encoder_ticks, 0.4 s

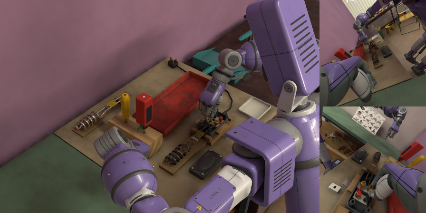R joints 113 46 -87 109 108 -60 -41, 435 -49 903, -1 0 -100, -15 99 0, 0, tips 15 37 123, 15 62 125, 6 44 71, -10 40 63. L joints 109 106 -73 119 127 -73 -59, 329 359 982, 0 0 -100, -36 93 0, 0, tips 21 -44 80, 17 -46 124, 6 -44 75, -10 -40 66. Torso joints 374. Base. Camera -335 856 1926, 58 -50 -64, -64 -77 2
3329,2567,1057,3292,3273,1366,1577,0,15,37,123,15,62,125,6,44,71,-10,40,63,3290,3255,1215,3401,3487,1216,1378,0,21,-44,80,17,-46,124,6,-44,75,-10,-40,66,374,0,0,2048

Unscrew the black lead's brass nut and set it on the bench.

3323,2384,1083,3062,3414,1015,1033,0,16,49,119,17,48,120,6,44,67,-10,40,59,3290,3256,1214,3403,3487,1217,1377,0,21,-44,80,17,-47,125,6,-44,75,-10,-40,67,374,0,0,2048
